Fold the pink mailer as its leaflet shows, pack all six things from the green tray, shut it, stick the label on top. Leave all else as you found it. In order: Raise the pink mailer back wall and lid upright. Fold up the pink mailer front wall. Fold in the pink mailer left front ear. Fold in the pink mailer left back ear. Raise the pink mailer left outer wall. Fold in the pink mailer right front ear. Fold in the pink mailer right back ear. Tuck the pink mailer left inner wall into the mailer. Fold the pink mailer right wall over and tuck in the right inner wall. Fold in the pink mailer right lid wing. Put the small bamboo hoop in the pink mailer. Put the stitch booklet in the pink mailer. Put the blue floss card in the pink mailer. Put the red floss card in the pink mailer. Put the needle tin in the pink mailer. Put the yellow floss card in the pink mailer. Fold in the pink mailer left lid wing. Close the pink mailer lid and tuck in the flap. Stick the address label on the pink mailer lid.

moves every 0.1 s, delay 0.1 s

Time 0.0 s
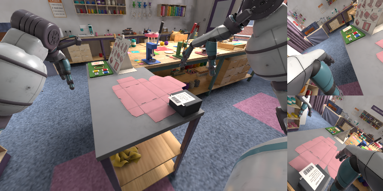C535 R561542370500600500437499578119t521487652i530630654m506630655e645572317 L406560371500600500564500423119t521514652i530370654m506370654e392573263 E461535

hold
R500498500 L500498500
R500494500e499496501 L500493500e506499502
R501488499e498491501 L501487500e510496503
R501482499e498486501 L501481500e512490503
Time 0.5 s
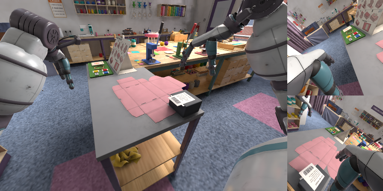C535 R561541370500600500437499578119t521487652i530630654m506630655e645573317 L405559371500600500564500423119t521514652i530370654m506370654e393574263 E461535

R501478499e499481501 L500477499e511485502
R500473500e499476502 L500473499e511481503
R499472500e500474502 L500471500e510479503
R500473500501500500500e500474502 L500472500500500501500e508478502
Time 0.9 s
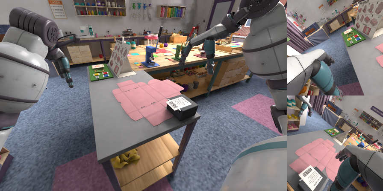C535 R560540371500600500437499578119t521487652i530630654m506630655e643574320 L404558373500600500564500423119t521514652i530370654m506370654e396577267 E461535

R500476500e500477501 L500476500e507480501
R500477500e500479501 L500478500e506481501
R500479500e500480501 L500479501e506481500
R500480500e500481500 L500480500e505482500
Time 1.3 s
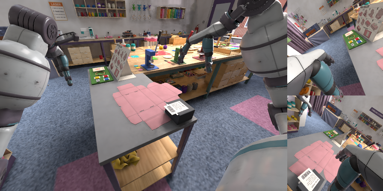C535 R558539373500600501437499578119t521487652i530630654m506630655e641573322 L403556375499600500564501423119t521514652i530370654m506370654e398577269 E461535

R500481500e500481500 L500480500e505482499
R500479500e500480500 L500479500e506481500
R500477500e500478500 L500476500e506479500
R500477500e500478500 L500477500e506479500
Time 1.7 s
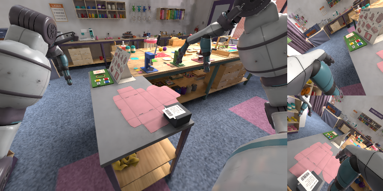C535 R557539375500600501437499578119t521487652i530630654m506630655e640573324 L401556376499600500564501423119t521514652i530370654m506370654e399578271 E461535

R500478500e500479500 L500478500501500500500e506480499
R500479500500500501500e500480499 L500478500e506480499
R500478500e500479499 L500478500e506479499
R500479500e500479499 L500479500e507479499
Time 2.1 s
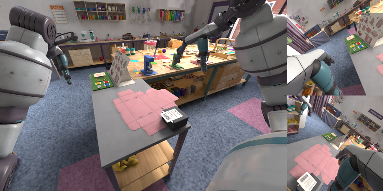C535 R555540377499600501437498578119t521487652i530630654m506630655e638574326 L400557378500600501564501423119t521514652i530370654m506370654e400579273 E461535

R500478500e500478499 L500479500e508478499
R500480500e500479499 L500481500e509479498
R500482500e499481498 L500483500e510481498
R500487500500500499500e499485497 L500489500499500500500e511484496
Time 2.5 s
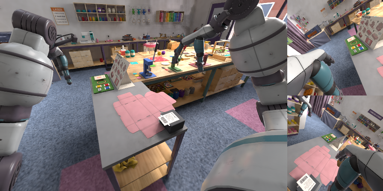C535 R553542380499600501437498578119t521487652i530630654m506630655e636576329 L397559381500600501564501423119t521514652i530370654m506370654e401581275 E461535

R499494501e499491498 L500497501e510492498
L499502501e507500500
R499502501499500500500
R500499501 L500498501
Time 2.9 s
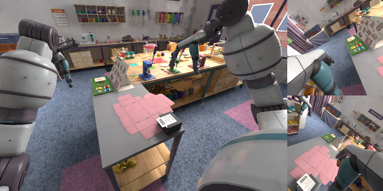C535 R551546382500600501437500578119t521487652i530630654m506630655e634577330 L395564383500600500564500423119t521514652i530370654m506370654e403583276 E461535

hold
hold
hold
B500502498
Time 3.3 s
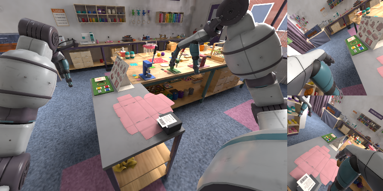C535 R551546382500600500437500578119t521487652i530630654m506630655e634577330 L395564384500600500564500423119t521514652i530370654m506370654e403583277 E461535

B501505495
B502508491
B503511487
B504515484
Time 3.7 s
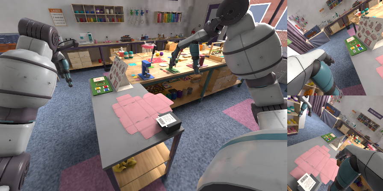C535 R551546382500600500437500578119t521487652i530630654m506630655e634577331 L396564383500600500564500423119t521514652i530370654m506370654e403583276 E461535

B505518481
B506520478
L499500499 B506523475
B507526472
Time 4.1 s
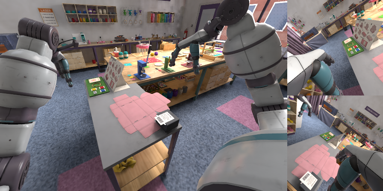C535 R551545382500600500437500578119t521487652i530630654m506630655e634577331 L396563383500600500564500423119t521514652i530370654m506370654e404583276 E461535

B507528469
B508530467
B509532465
B510534463
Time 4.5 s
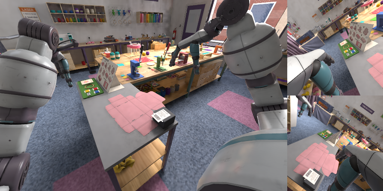C535 R551545382500600500437500578119t521487652i530630654m506630655e634577332 L395563383499600500564500423119t521514652i530370654m506370654e404583276 E461535

B510536460
B511537459
B511539457
B512540457
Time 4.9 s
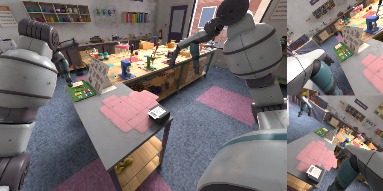C535 R551545382500600500437500578119t521487652i530630654m506630655e634577333 L395563383499600500564500423119t521514652i530370654m506370654e404583276 E461535

B512540456
B512541455
B512541454
B512541454
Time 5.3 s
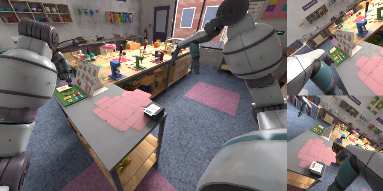C535 R551545382500600500437500578119t521487652i530630654m506630655e634577333 L395564383500600500564500423119t521514652i530370654m506370654e404583275 E461535

B512541455
B511541456
B511540456
B511539457
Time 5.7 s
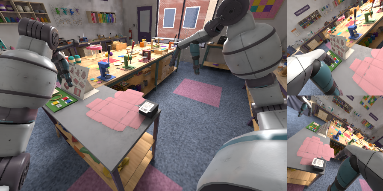C535 R551545382500600500437499578119t521487652i530630654m506630655e634577333 L396563383499600500564500423119t521514652i530370654m506370654e404583276 E461535

B511537458
B510536460
B510535462
B509533464
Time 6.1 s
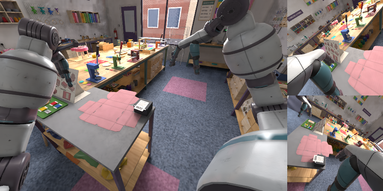C535 R551545382500600500437499578119t521487652i530630654m506630655e634577332 L396563383499600500564500423119t521514652i530370654m506370654e404583276 E461535

B509531466
B508529469
B507526471
B506523474
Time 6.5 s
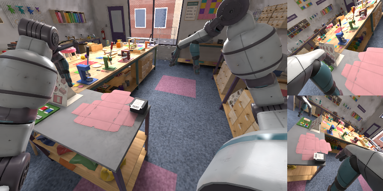C535 R551545382500600500437499578119t521487652i530630654m506630655e634577332 L396563383500600500564500423119t521514652i530370654m506370654e404583276 E461535

B506521477
B505519480
R500500500 B504516483
B503512487
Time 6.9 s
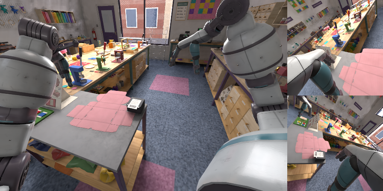C535 R551545382500600500437500578119t521487652i530630654m506630655e634577331 L396563383499600500564500423119t521514652i530370654m506370654e403583276 E461535

B502509490
B501506493
hold
B501501499
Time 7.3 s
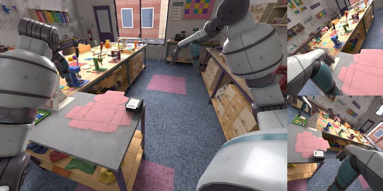C535 R551545382500600500437500578119t521487652i530630654m506630655e634577330 L396563383500600500564500423119t521514652i530370654m506370654e403583276 E461535

B501503498
B502506495
B503509492
B504511490
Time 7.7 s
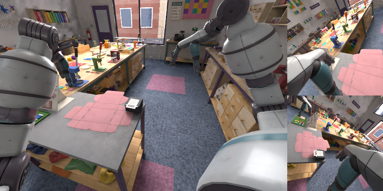C535 R551546382500600500437500578119t521487652i530630654m506630655e634577330 L396564383499600500564500423119t521514652i530370654m506370654e403583276 E461535

B504514488
B505516486
B506519483
B507521481
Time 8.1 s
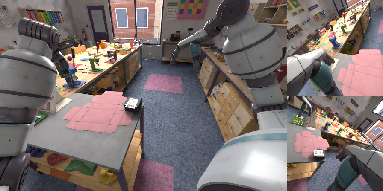C535 R551545382500600500437500578119t521487652i530630654m506630655e634577331 L395563383499600500564500423119t521514652i530370654m506370654e403583276 E461535

B507524479
B508526477
B509528475
B509529474
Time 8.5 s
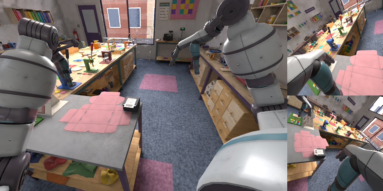C535 R551545382500600500437500578119t521487652i530630654m506630655e634577332 L396563383499600500564500423119t521514652i530370654m506370654e404583276 E461535

B510531473
B511533471
B512535469
B512536467
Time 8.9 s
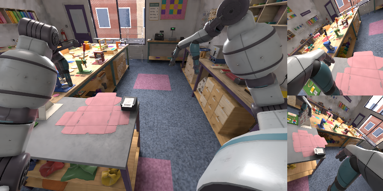C535 R551545382500600500437500578119t521487652i530630654m506630655e634577332 L396563383499600500564500423119t521514652i530370654m506370654e404583276 E461535

B512537466
B512538466
B513539465
B514540464
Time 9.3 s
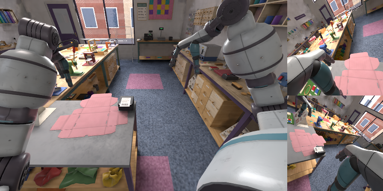C535 R551545382500600500437500578119t521487652i530630654m506630655e634577332 L395563383499600500564500423119t521514652i530370654m506370654e404583276 E461535

B514541463
B514542463
B514542463
B514542463
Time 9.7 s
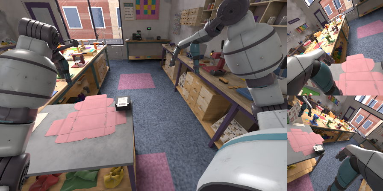C535 R551545382500600500437500578119t521487652i530630654m506630655e634577332 L396563383499600500564500423119t521514652i530370654m506370654e404583276 E461535

B514542463
B514542463
B513541463
B513540463
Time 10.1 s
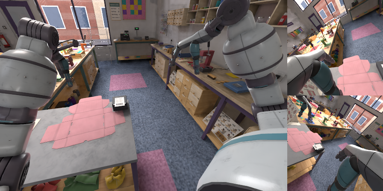C535 R551545382500600500437499578119t521487652i530630654m506630655e634577332 L396563383499600500564500423119t521514652i530370654m506370654e404583276 E461535

B513540464
B513539465
B513538466
B512537467
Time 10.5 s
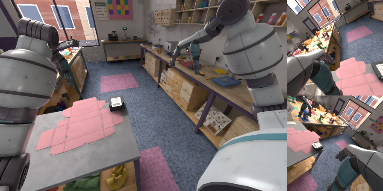C535 R551545382500600500437499578119t521487652i530630654m506630655e634577332 L396563383499600500564500423119t521514652i530370654m506370654e404583276 E461535

B512536468
B511534470
B511532471
B510531473
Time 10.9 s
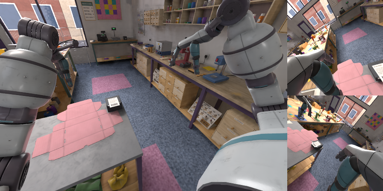C535 R551545382500600500437500578119t521487652i530630654m506630655e634577332 L396563383500600500564500423119t521514652i530370654m506370654e404583276 E461535

B509529474
B508527476
B508524478
B507522480
